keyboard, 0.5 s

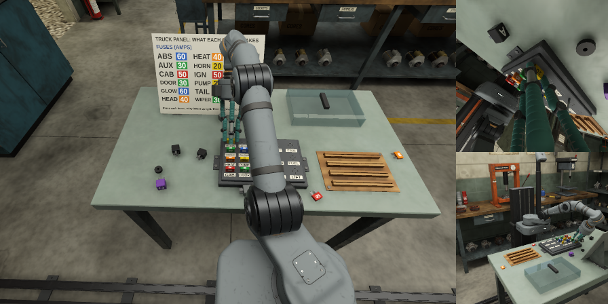R 10 584 489, -3 80 -60, 1 60 80, 34. Base. Head 2 54. Camera 646, 0 81 59, 100 0 0

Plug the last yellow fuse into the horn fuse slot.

> r3 z15
